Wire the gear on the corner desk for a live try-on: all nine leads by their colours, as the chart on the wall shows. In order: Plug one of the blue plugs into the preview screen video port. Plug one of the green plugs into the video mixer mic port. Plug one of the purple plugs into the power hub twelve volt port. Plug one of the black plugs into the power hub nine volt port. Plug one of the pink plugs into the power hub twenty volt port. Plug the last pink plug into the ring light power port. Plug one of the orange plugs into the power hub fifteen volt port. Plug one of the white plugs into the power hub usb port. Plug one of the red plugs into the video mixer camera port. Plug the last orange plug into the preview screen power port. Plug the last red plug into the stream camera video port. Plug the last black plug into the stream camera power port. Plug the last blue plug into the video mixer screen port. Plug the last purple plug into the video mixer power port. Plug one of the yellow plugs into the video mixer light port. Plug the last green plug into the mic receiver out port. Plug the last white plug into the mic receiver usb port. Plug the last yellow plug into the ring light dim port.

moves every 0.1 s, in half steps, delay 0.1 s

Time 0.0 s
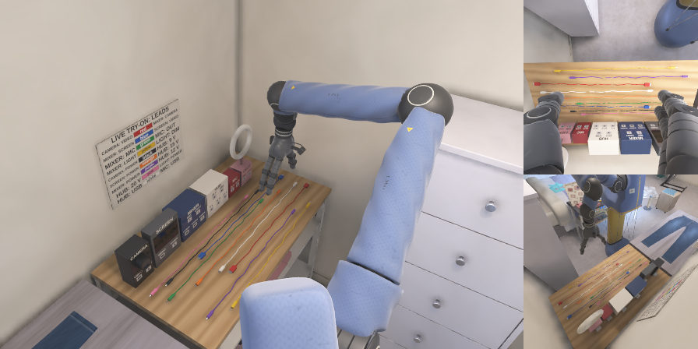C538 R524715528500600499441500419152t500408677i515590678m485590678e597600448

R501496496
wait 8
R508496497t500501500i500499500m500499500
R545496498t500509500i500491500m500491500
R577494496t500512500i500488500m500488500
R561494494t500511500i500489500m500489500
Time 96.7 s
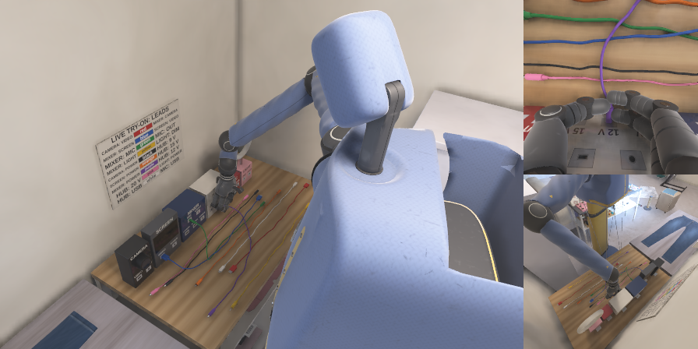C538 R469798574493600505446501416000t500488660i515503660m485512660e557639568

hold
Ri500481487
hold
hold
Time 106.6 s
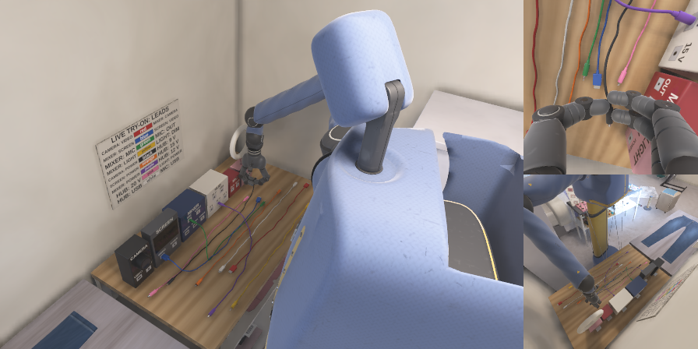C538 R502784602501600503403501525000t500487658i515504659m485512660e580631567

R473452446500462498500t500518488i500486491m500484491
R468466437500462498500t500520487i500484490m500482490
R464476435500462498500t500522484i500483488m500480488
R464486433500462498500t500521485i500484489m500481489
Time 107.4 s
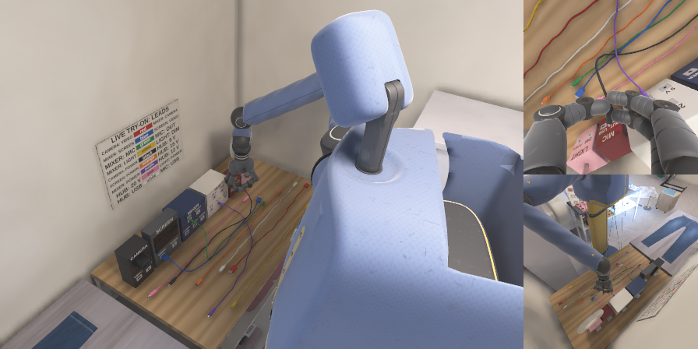C538 R487774577501600506405502469000t500487658i515503659m485512660e580629567

R462514433502462500500t500511493i500492495
R466526439502460500500
R471536446502462500500t500512492i500491494m500488494
R477552457502462500500t500511493i500492495m500489495
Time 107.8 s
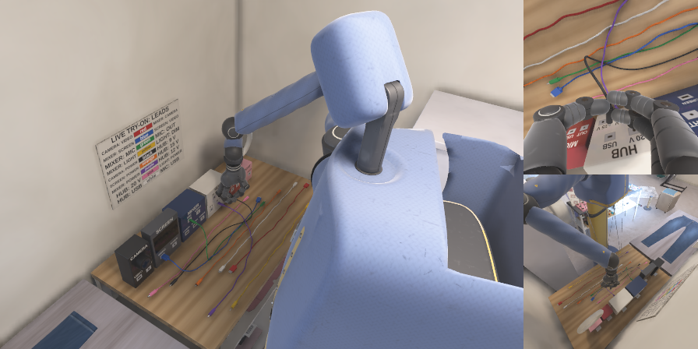C538 R479779564499600507418503443000t500487659i515503660m485512660e571631568

R482562467502462500500
R483566478500462500500t500512492i500491494m500488494
R480562485500466502500t500515491i500489493m500486493
R476544499502476502500t500517489i500487492m500484491
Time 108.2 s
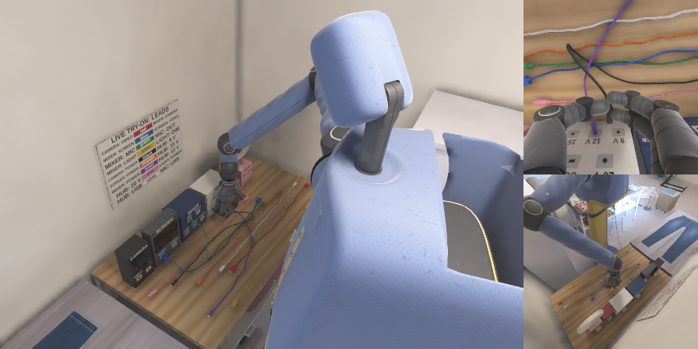C538 R474794558497600507440504420000t500487659i515503660m485512660e559638568

R477522507502486502500t500519487i500485490m500483490
R481508508t500521485i500484489m500481489
R489502505500498500500t500518488i500486491m500483491
R496498501t500515491i500488493m500486493
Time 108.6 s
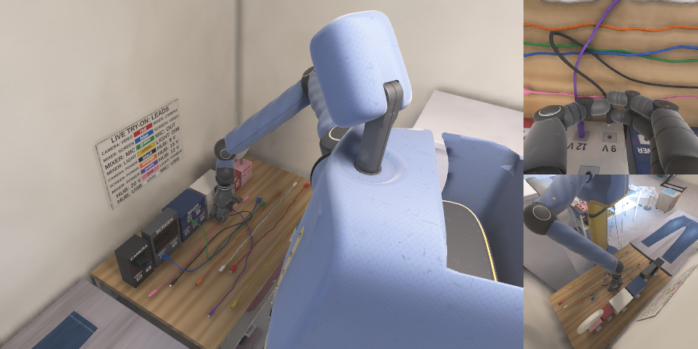C538 R470798559496600507445504417000t500487659i515503660m485511660e555640568

Rt500512493i500491495m500489495
R500496498
hold
hold
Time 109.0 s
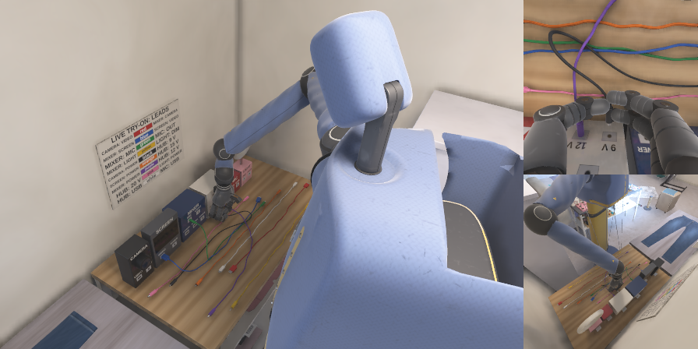C538 R469798559496600507445504416000t500487659i515503660m485511661e554641568

hold
R490494503498500502500
R479490507494500501500
R479492509
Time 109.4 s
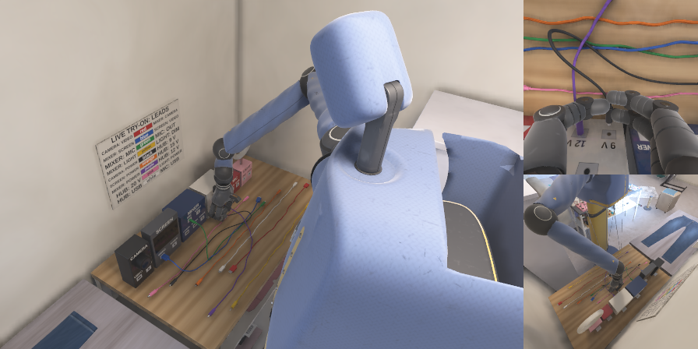C538 R467798560496600505445502416000t500487659i515503660m485511661e553641568

R485496506e482498500
R492498503
R494498503
R496500501
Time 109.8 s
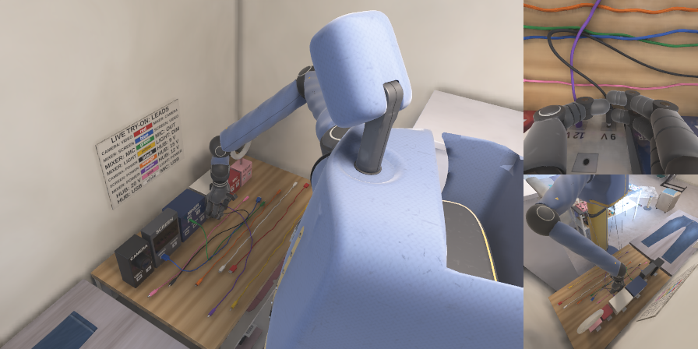C538 R464798562496600504445501416000t500487659i515503660m485511661e551641568

R496498499
R496498501t500513492i500490494m500488494
R494498501t500516490i500489492m500486492
R490496503t500518488i500487491m500484491
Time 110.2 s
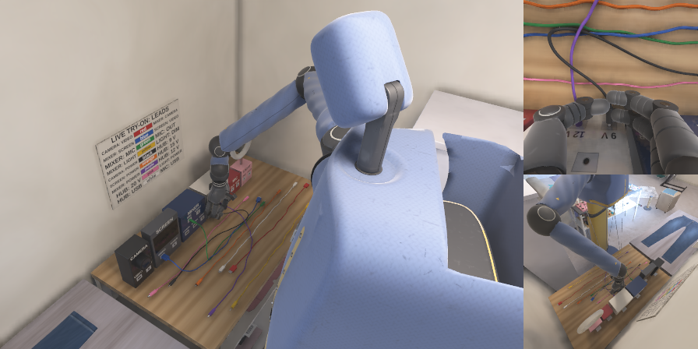C538 R464798562496600504445501416000t500487659i515503660m485511661e550641568

R487496504t500520486i500485489m500482489
R487496506t500522484i500483488m500481488
R485496508t500524482i500482486m500479487
R481496510i500482487
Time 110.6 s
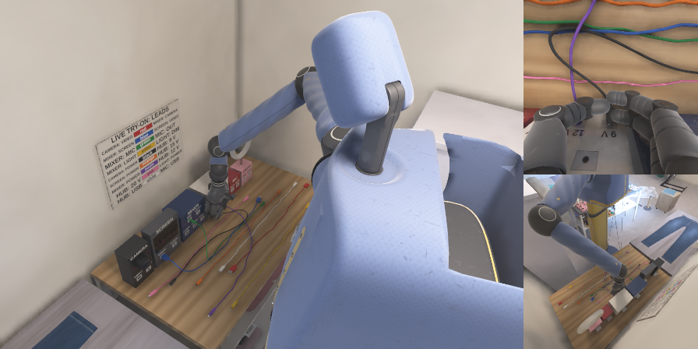C538 R462798563496600504445501416000t500487659i515503660m485511660e549641567

R483496508
R483496508500502502500
hold
hold
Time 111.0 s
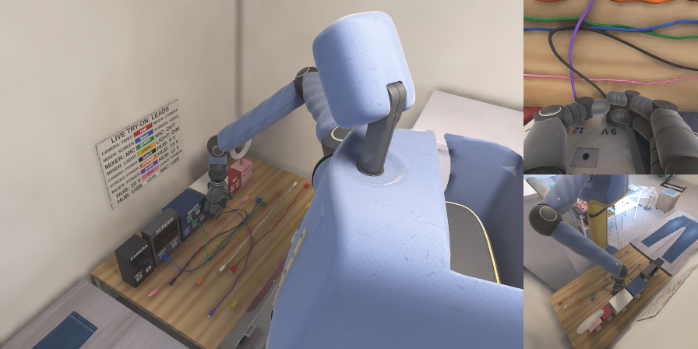C538 R462798563496600504445501417000t500487659i515503660m485511660e548641567

R492496503t500520485i500486489m500483489
R496496499t500504493i500503496m500497495
R498498498t500487499i500522500m500515499
R500494498t500479502i500525501m500521500
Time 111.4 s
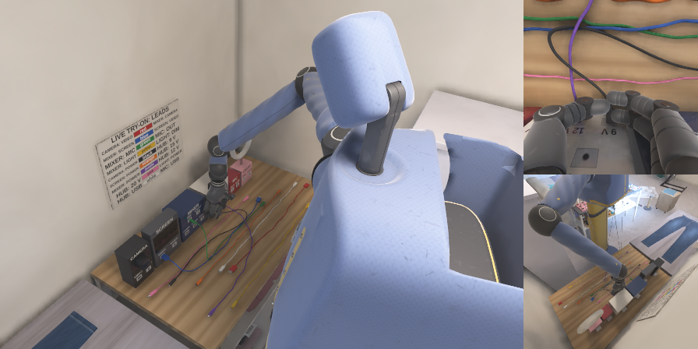C538 R462798563495600504445501417000t500487657i515505658m485512659e549641567

R505476495t500477502i500528502m500523501
R510458487t500483501i500516501m500512501
R505442474t500494499i500507500
R494434457t500501500m500500501
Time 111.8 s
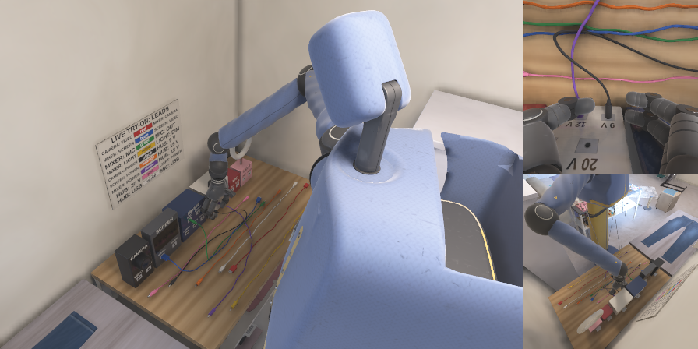C538 R462791561495600504445501417048t500463658i515533660m485533660e553638568

R482440437500502498500m500499500
R468454417501504496500m500499500e456496498
R460468406501504496500e438502496
R460480404501504496500e432510493
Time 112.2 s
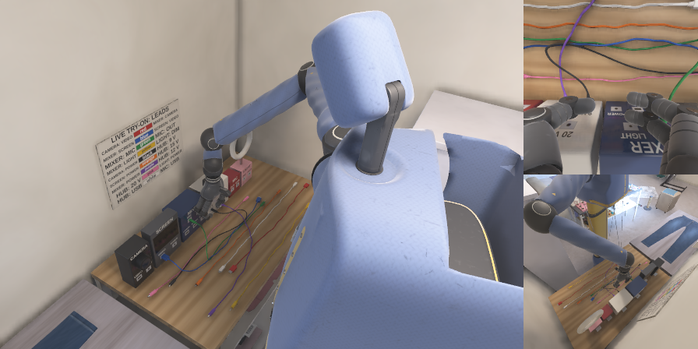C538 R458782548496600505443502418045t500465659i515533660m485533660e550637568

R462488402501504496500e427514490
R461490400501504496500
R460492402501504496500
R459496400501504496500
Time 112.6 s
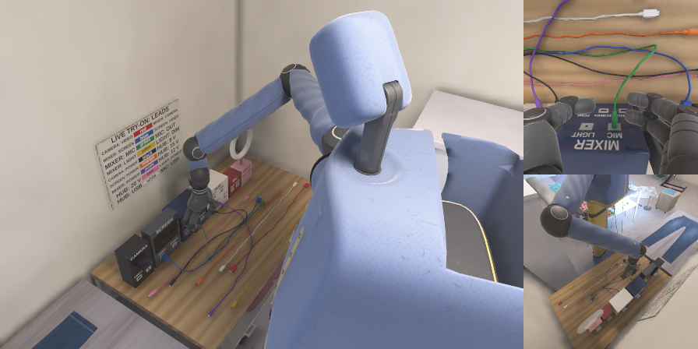C538 R449780527499600506441504420045t500466659i515533660m485533660e535639566

R459498400501506496500
R459500400e409518472
R460500402500504498500
R460502402501504496500
